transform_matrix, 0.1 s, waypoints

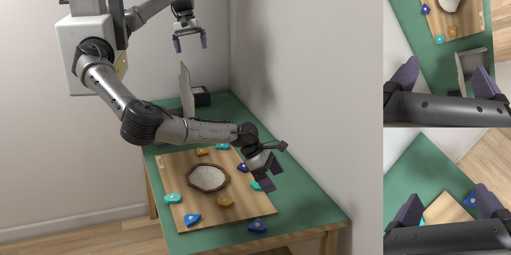R 624 -455 154, 54 -21 -82, -37 -93 0, 94. L 369 10 456, 13 -24 -96, -96 20 -18, 94. Base. Camera 437 -1509 877, -5 89 -45, 100 3 -5
right matrix: 0.761 -0.367 0.535 0.624 -0.301 -0.930 -0.210 -0.455 0.575 -0.001 -0.818 0.154; gripper: 0.094
left matrix: -0.236 -0.963 0.131 0.369 -0.949 0.200 -0.242 0.010 0.207 -0.181 -0.961 0.456; gripper: 0.094
base: 0.000 0.000 0.000

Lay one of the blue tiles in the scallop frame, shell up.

right matrix: 0.680 -0.543 0.492 0.610 -0.438 -0.839 -0.322 -0.471 0.588 0.004 -0.809 0.144; gripper: 0.077
left matrix: -0.236 -0.963 0.131 0.368 -0.949 0.200 -0.242 0.010 0.207 -0.181 -0.961 0.455
